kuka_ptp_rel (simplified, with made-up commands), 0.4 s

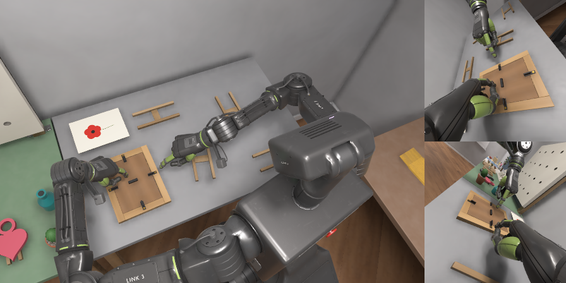R joints 72 22 -90 115 43 -52 40, 391 99 842, 10 14 -98, 46 87 17, 0, tips 33 78 95, 29 110 121, 5 40 64, -10 38 59, -22 38 54. L joints 52 68 -49 97 100 -78 -58, 445 336 862, 4 14 -99, -19 97 13, 0, tips 33 -78 95, 29 -110 122, 5 -40 64, -10 -38 58, -22 -37 55. Torso joints 352. Base. Camera -50 384 1908, 36 -34 -87, -59 -81 8

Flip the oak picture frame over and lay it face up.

R: PTP_REL {A1 -5.91, A2 -0.66, A3 2.95, A4 -2.91, A5 -13.58, A6 -4.06, A7 11.76}
L: PTP_REL {A1 -8.02, A2 5.04, A3 3.50, A4 -8.43, A5 8.02, A6 13.54, A7 3.53}
